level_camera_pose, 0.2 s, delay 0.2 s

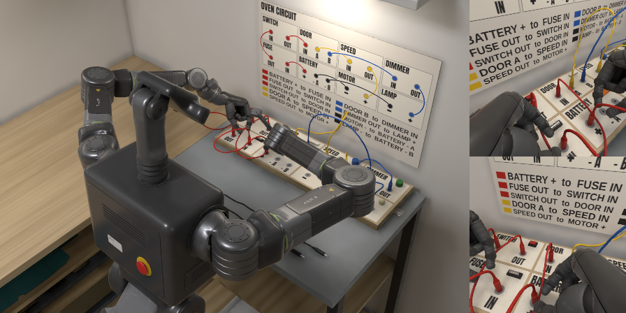R 57 1114 1340, -42 83 38, 67 0 74, 2, tips 17 35 124, 17 59 125, 6 44 67, -10 41 59, -22 41 53. L -24 1110 1429, 25 84 -48, -88 -1 -47, 5, tips 15 -32 124, 16 -61 125, 6 -44 74, -10 -40 66, -22 -39 59. Base. Camera 1186, -3 65 76, 100 5 0
R514778585458583538567500574002t500500500i500500500m500500500r500500500l500500500 L494778607525584452412499453005t500500500i500500500m500500500r500500500l500500500 B500500500

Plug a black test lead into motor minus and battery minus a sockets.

R506768570469591528567500574004t498498500i499502501m500500504r500500505l501498506 L482768596517592464414496450005t500499500
